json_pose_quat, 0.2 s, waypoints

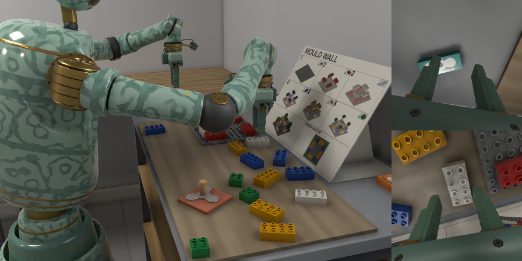R 609 -186 68, -1 -1 -100, 24 97 -1, 41. L 509 283 111, 0 -1 -100, -14 -99 1, 41. Base. Camera 63 -1149 459, 32 88 -34, 93 -35 -3
{"right": {"position": [0.609, -0.186, 0.068], "rotation": [0.002, -0.119, -0.993, 0.005], "gripper": 0.041}, "left": {"position": [0.509, 0.283, 0.111], "rotation": [0.007, 0.998, -0.068, 0.001], "gripper": 0.041}, "base": [0.000, 0.000, 0.000]}

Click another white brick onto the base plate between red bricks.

{"right": {"rotation": [0.001, -0.119, -0.993, 0.006]}}
